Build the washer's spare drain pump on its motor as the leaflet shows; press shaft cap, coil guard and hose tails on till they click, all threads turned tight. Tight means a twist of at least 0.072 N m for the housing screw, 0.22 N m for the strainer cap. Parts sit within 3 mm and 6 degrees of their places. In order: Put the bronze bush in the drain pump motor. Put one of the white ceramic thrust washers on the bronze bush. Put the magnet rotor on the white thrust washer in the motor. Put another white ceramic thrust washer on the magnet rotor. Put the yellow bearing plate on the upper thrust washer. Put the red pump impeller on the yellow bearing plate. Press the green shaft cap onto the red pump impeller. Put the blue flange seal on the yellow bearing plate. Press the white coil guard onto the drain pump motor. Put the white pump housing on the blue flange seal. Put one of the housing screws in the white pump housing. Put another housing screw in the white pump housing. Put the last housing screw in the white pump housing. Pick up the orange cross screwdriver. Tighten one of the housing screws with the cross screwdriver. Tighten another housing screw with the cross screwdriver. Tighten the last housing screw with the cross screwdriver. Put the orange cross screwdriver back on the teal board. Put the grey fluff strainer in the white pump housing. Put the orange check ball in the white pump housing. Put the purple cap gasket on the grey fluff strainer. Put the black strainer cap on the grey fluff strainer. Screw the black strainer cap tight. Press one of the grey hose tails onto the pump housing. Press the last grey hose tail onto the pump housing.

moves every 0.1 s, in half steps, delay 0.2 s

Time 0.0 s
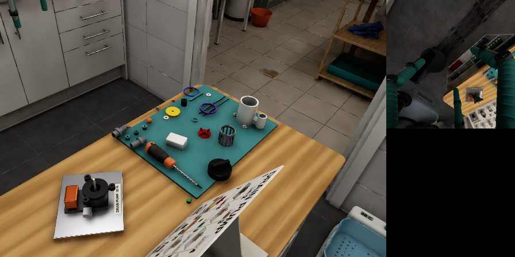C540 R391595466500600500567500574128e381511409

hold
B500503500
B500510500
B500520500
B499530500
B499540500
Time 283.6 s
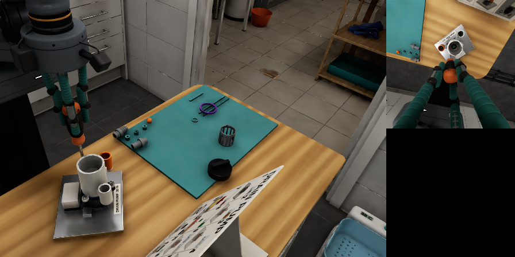C540 R450608374501600499521499402031e420506418

R502504500498566500500
R502504500498524500500
hold
R500504498500500500500
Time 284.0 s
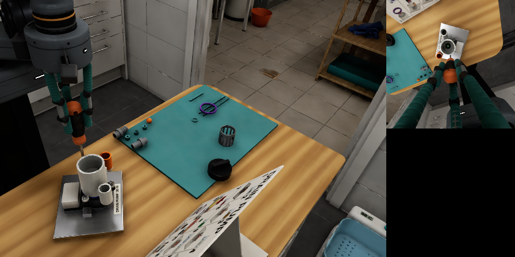C540 R451608374500600498460498408031e422506419

hold
hold
R500502500498514500500
R500502500498526500500
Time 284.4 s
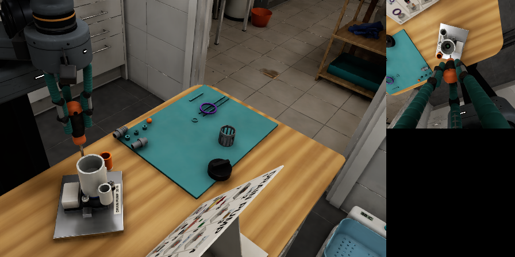C540 R451608374500600499460499408031e422506418

R500502500500520500500
hold
hold
R500494500
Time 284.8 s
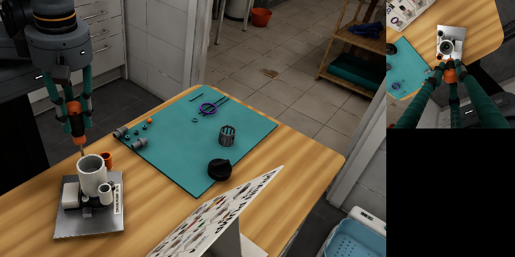C540 R451608374500600498448499415031e422506419

R500488500500492500500
R500488500498452500500
R498494500498408500500
R498500500500390500500
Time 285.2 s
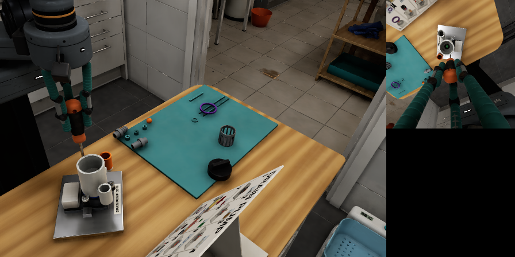C540 R451606374500600498454498411031e422506419

R498502500500388500500
R498500498500386500500
R498498498500386500500
R498498498500388500500
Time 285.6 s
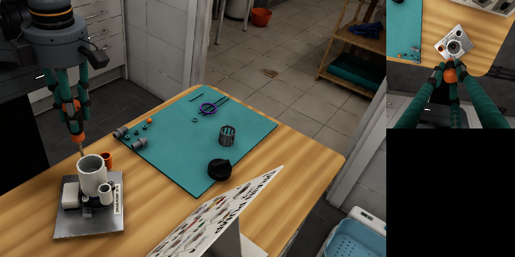C540 R450606374501600498535498406031e419506419

R498500498500388500500e494502492
R500500498500386500500
R500500498500386500500e502500490
R500500496500386500500
